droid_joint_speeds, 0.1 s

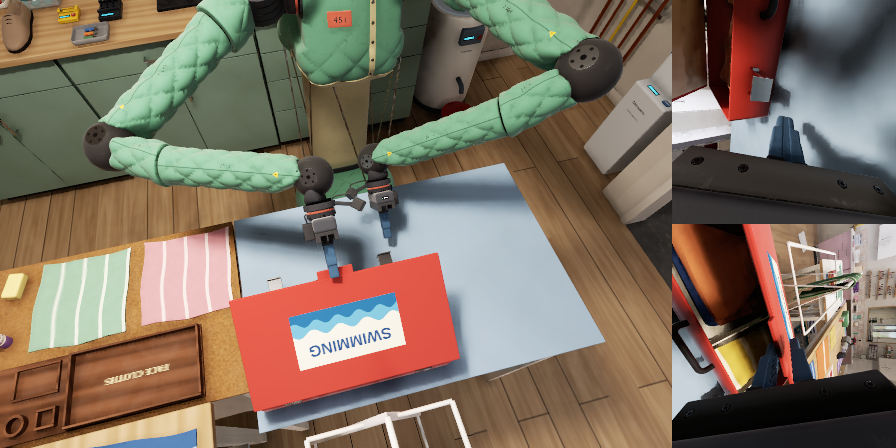R joints 69 54 -75 124 26 -74 -17, 805 -217 1056, 83 0 -56, 56 0 83, 17. L joints 97 15 -130 123 25 -83 40, 660 -36 880, 79 0 -61, -61 0 -79, 0. Torso joints 714. Base. Camera 1119 -261 1836, -48 9 -87, 23 97 -3

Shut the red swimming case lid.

[-0.07, 0.03, -0.04, 0.06, -0.14, 0.02, 0.08, 0.84, 0.00, 0.00, 0.00, 0.00, 0.00, 0.00, 0.00, 1.00, -0.001, 0.000, 0.000, 0.00]
